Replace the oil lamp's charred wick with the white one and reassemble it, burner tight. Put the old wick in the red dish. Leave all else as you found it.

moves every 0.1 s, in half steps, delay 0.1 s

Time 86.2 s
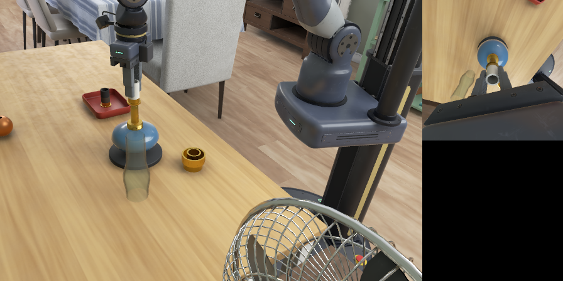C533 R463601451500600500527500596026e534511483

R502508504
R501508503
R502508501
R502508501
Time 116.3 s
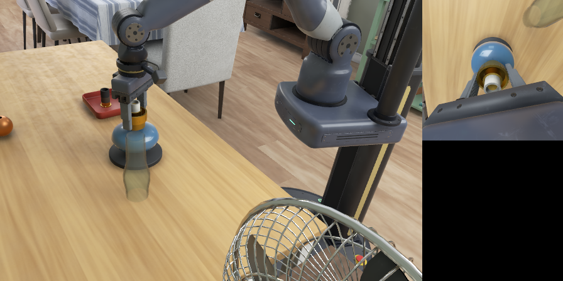C533 R463620451500600500448500414059e528517481

R502500501502606501500
R502498501500604500500
R502498501501604498500
R502500501501604498500
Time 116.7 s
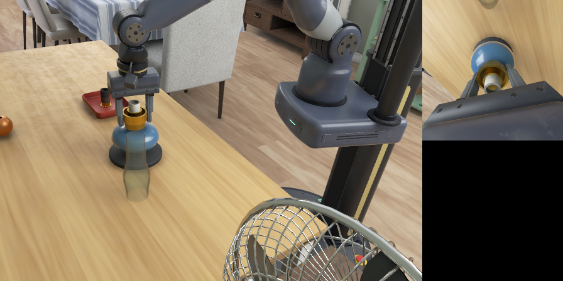C533 R463620451500600500403500477059e528517481

R502500501501602498500
R502498501501584498500
R502498501501560498500
R502498501500534500500
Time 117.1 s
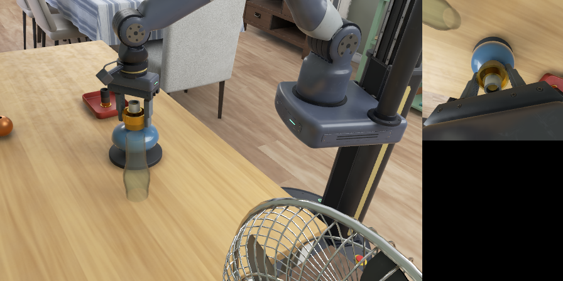C533 R463620451500600500408500539059e528517481

hold
hold
R502498501498496499510
R502498501498488499508
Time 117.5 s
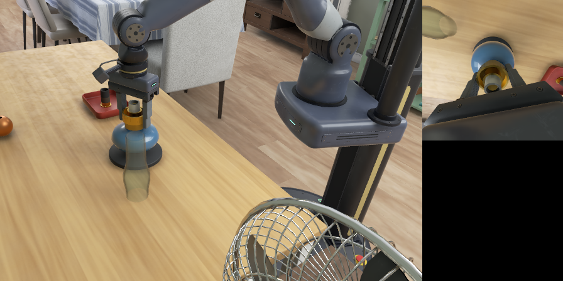C533 R463620451500600500410500543063e528517481

R501498503500470500500
R501498503500448500500
R502500501500424500500
R502500501500406500500
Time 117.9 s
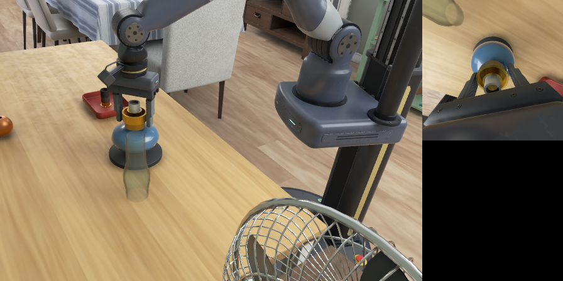C533 R463620451500600500400500506067e528517481

R502498501499400502500
R502498501497398501500
R502498504498400499500
R502498504500400500500
